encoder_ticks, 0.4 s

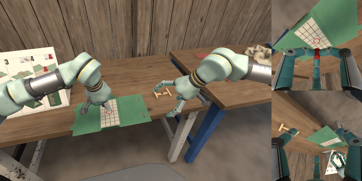R joints 96 68 -90 124 -113 75 112, 470 -246 119, 35 35 -87, -31 92 25, 119, tips 0 -68 147, 58 34 146, -59 34 146. L joints 84 20 -78 102 -145 111 127, 540 23 89, 30 -12 -95, 12 99 -8, 10, tips 0 15 132, 12 -6 132, -10 -6 132. Torso joints 248. Base. Camera 108 -20 513, 75 -17 -64, -22 -97 0
3137,2819,1022,3463,760,2903,3321,119,0,-68,147,58,34,146,-59,34,146,3007,2278,1160,3206,393,3310,3490,10,0,15,132,12,-6,132,-10,-6,132,248,0,0,2048

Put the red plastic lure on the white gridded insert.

3137,2819,1022,3465,759,2903,3323,120,0,-68,147,58,33,147,-59,34,146,3002,2151,1094,2863,511,3332,3285,0,0,11,129,5,-1,127,-6,-3,129,248,0,0,2048
